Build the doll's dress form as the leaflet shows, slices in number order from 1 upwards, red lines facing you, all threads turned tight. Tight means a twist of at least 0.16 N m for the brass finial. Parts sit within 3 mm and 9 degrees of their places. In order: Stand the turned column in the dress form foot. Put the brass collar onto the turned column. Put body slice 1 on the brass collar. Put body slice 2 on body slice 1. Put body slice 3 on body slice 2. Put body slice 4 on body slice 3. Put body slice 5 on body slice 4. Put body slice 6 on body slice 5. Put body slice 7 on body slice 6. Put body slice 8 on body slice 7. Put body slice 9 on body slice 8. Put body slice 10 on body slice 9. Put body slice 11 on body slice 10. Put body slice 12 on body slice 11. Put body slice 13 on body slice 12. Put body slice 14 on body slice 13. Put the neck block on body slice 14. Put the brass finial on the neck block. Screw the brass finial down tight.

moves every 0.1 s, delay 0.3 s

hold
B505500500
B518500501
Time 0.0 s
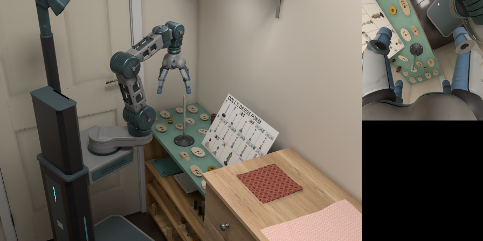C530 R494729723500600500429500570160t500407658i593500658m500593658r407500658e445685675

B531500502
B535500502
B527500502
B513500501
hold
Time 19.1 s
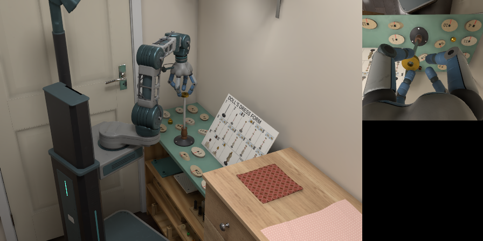C530 R504756758503600498533501594040t500462657i522500652m500522652r461500657e469684695

R499525500494500497500r519502494
R499526502493500497500r519502494
R500526501493500497500r519502493
R500526501493500496500r519502493
R500526501493500496500r519502493
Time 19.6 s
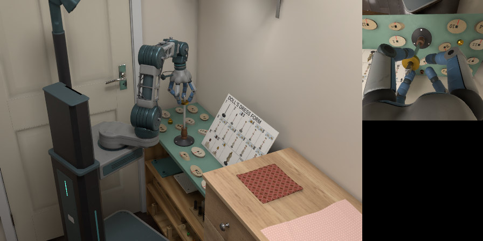C530 R503768758507599490533507594041t500462657i522500652m500522652r461500657e471686702

R500526501495500497500r519502494
R500526500r519502494
R499526500r519502494
R501526501500500500500t500512497i497500500m500497500r514500496
R501531502m500496499
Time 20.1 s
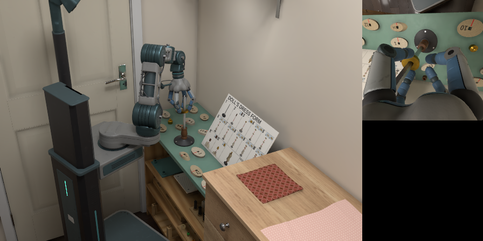C530 R503782758512597479534516593041t500462657i522500652m500522652r461500657e472689712

R501532502
R501534501t500511497
R502531501
R502525501
R502520501
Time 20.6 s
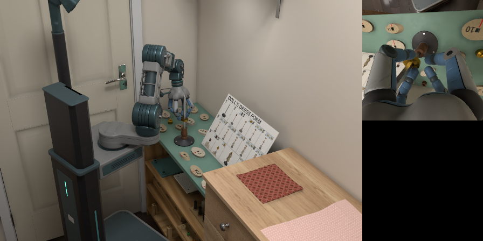C530 R503794758513597477535517592034t500466656i519500652m500519651r474500653e473692718

R502514501e503506499
hold
hold
hold
Rm500501501r506500499
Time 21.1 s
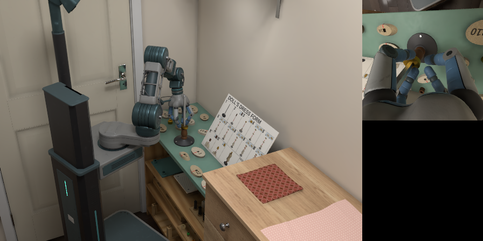C530 R503802758513597478535517592033t500466656i519500652m500518651r475500652e474695720

Rt500503499i509500503m500510503r497500502
Rt500487501i526500506m500527506r480500505
R502505501t500477501i537500505m500537505r468500505
R501496501t500477501i530500503m500530503r466500505
R499484502t500487500r474500502
R495470508t500496500r491500500
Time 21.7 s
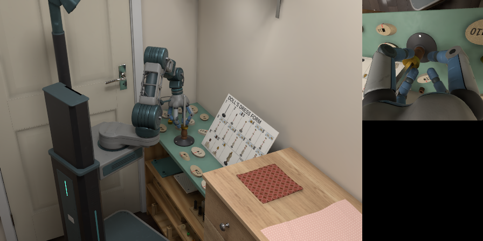C530 R503803759513597478534516592069t500453657i541500657m500541657r462500655e474695721

R494463510502499501500i503500500r499500500
R498454503505499503500
R503446490508499505500r502500500
R510448473510499506500
R516458460510498507500
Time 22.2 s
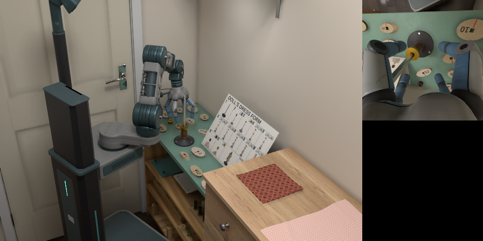C530 R502787761511598482533513593098t500441658i558500658m500558657r440500657e472690713

R520478450509498506500
R522498447507498505500
R519523454504498503500
R515543465
R510556477500499500500
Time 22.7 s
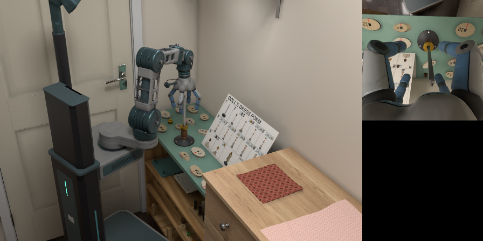C530 R510771742501600499529501596098t500441658i558500658m500558657r441500657e469685686

R506560485500499500500
R503560491500499500500e521514516
R502557495
R501548497500499499500
R501536500
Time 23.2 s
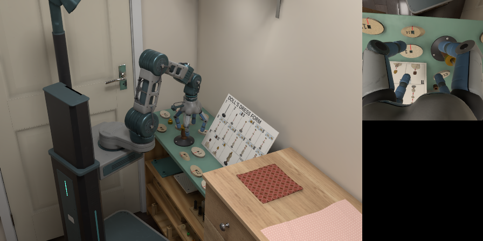C530 R515798730499600500527500596098t500441658i558500658m500558657r441500657e476688689

R500519501
R499506499
hold
R500500500
hold
